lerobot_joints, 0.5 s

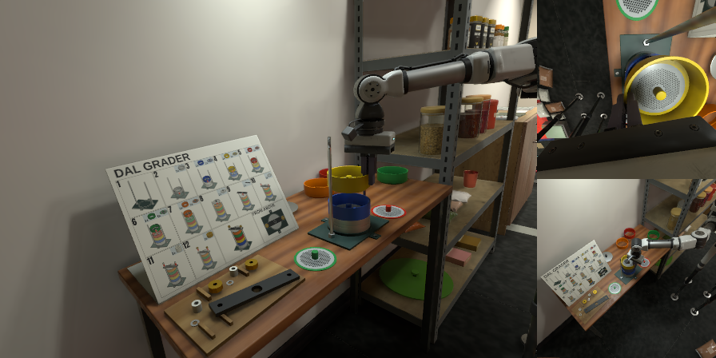R joints -100 101 104 61 -106 -84 119, 462 618 151, 0 0 -100, 98 21 0, 4. Torso joints 623. Base. Camera 74 1286 407, 73 -62 -30, -67 -74 -9
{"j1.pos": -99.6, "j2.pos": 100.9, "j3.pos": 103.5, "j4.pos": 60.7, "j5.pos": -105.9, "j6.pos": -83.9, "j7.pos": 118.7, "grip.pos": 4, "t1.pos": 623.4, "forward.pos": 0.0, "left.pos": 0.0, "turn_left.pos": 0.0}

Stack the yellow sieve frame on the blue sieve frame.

{"j1.pos": -99.6, "j2.pos": 99.4, "j3.pos": 105.6, "j4.pos": 61.2, "j5.pos": -105.6, "j6.pos": -81.1, "j7.pos": 118.5, "grip.pos": 0, "t1.pos": 623.5, "forward.pos": 0.0, "left.pos": 0.0, "turn_left.pos": 0.0}
